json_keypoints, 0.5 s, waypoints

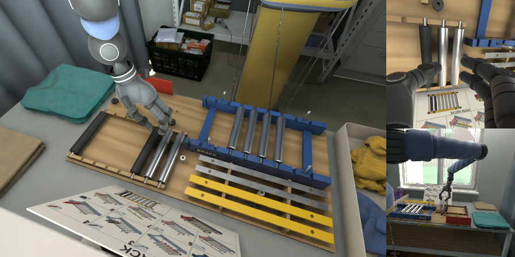R 774 -432 160, 2 26 -97, 7 96 26, 32, tips 0 -28 177, 15 27 178, -15 27 178. Base. Camera 1105 -226 653, -57 -14 -81, -24 97 0
{"arm": {"points": [771.4, -462.7, 276.0, 772.1, -456.9, 153.3, 775.9, -406.4, 166.9], "thumb": [0.0, -27.8, 176.6], "index": [15.2, 27.1, 178.1], "middle": [-15.2, 27.1, 178.2]}, "base": [0.0, 0.0, 0.000]}

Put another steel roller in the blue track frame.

{"arm": {"points": [791.7, -547.9, 245.5, 793.7, -533.4, 123.5, 797.2, -483.8, 140.8], "thumb": [0.0, -27.6, 176.4], "index": [15.2, 26.3, 178.0], "middle": [-15.2, 27.2, 178.2]}, "base": [0.0, -0.1, 0.000]}
